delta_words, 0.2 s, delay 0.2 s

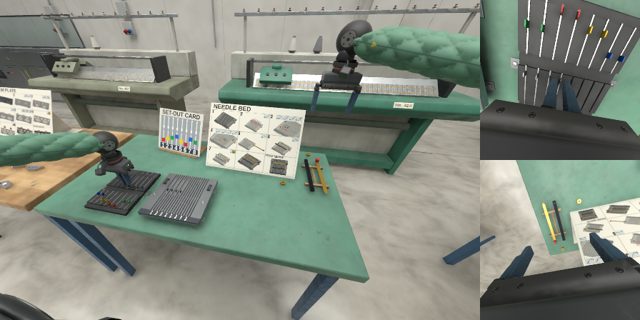R 332 220 602, 0 100 0, -98 0 20, 110. L -518 539 548, 0 100 0, -98 0 20, 12. Base. Head 12 37. Camera 589, 0 60 80, 100 0 0

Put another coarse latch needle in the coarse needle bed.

R right 0 tipaway 0 L left 1 down 16 tipaway 0 close 12 B500500500
